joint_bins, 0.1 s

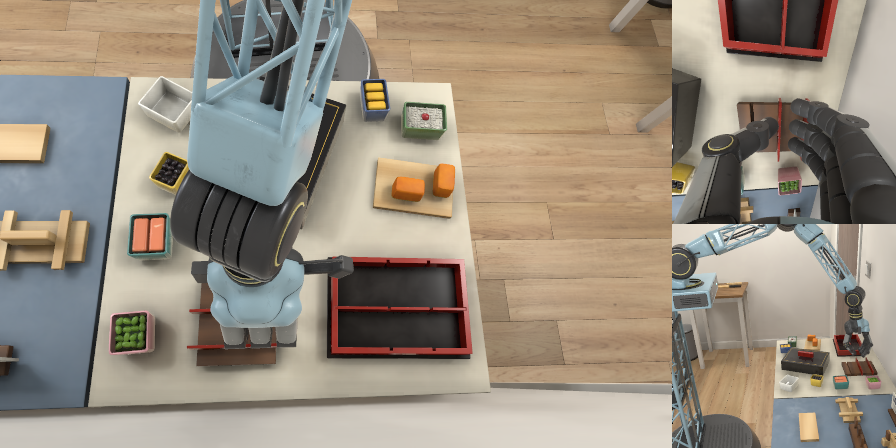R joints -4 67 -18 82 34 31 -24, 837 -116 81, 10 -2 -99, 99 -13 10, 13, tips 0 -20 176, 30 17 178, 0 17 178, -30 18 178. Torso joints 710. Camera 939 -83 703, -31 12 -94, 16 98 7

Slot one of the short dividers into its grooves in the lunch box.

130 130 129 127 128 127 127 23 128 128 128 128 128 128 128 128 128 128 128 128 128
